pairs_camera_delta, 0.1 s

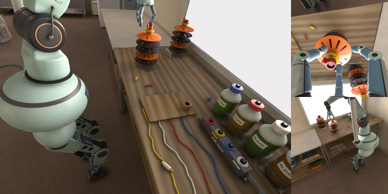R -11 -448 849, -10 73 67, 34 -61 71, 67, tips 0 -43 147, 37 22 146, -34 18 146. Base. Camera 1324, 10 -73 -67

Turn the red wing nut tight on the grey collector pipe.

position x=+23 y=+15 z=-12 rotation rx=+1.0 ry=-6.7 rz=-6.2 grip=+2 thumb thumb_x=+0 thumb_y=+0 thumb_z=-1 index index_x=+0 index_y=+0 index_z=+0 middle middle_x=-2 middle_y=+5 middle_z=+0 | base forward=+0 left=+0 turn_left=+0.0
